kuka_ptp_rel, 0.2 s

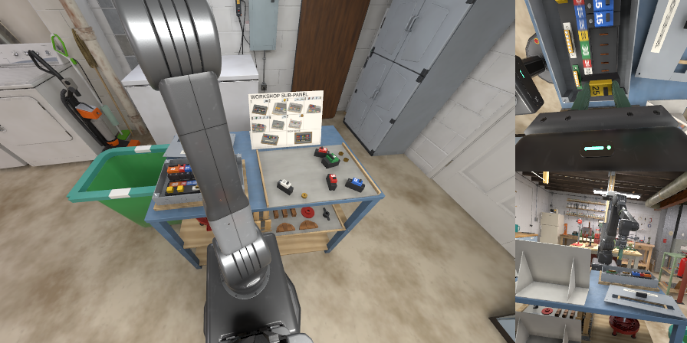R joints -17 26 92 -1 63 109, 499 65 181, 0 -1 -100, 100 -3 0, 39. Torso joints 457. Camera -91 -14 667, 66 -12 -74, -18 -98 0

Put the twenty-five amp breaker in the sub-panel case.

PTP_REL {A1 -5.23, A2 2.17, A3 -3.28, A4 0.10, A5 1.13, A6 6.10}
GRIP(29.5)
